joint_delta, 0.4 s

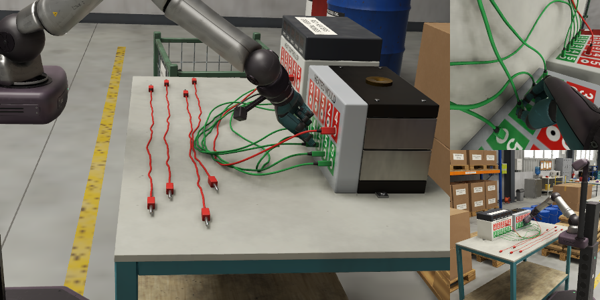R joints 27 59 4 63 -131 -46 10, 739 -195 59, 71 -24 -66, -1 94 -34, 0, tips 19 38 123, 16 58 125, 6 45 63, -10 43 56, -22 42 51. Torso joints 679. Base. Camera 358 -1602 574, 12 93 -36, 99 -11 5

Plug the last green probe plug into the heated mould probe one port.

R511495521515491520494500t501531484i507466482m500500501r500500500l500500500 T501 B500500500
